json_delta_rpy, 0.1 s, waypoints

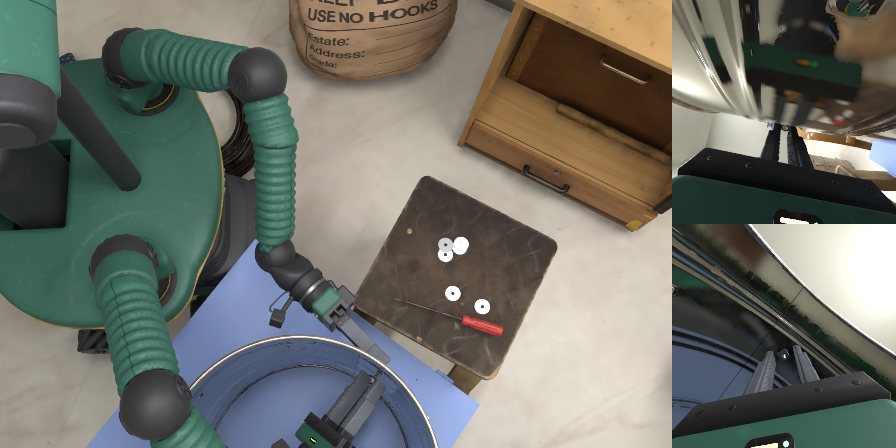R 467 -410 802, 65 76 0, 48 -41 78, 32. L 486 -371 802, 67 -75 -1, 2 3 -100, 13. Base. Camera 403 -496 2012, 2 29 -96, 100 -5 0

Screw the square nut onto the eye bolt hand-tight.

{"right": {"position": {"x": -0.2, "y": 0.4, "z": 0.1}, "rotation": {"roll": -29.5, "pitch": -30.4, "yaw": 8.3}}, "left": {"position": {"x": -0.4, "y": -1.3, "z": -0.1}, "rotation": {"roll": 0.2, "pitch": 0.2, "yaw": 0.0}, "grip": 0.00}, "base": {"forward": 0.0, "left": 0.1, "turn_left": 0.0}}
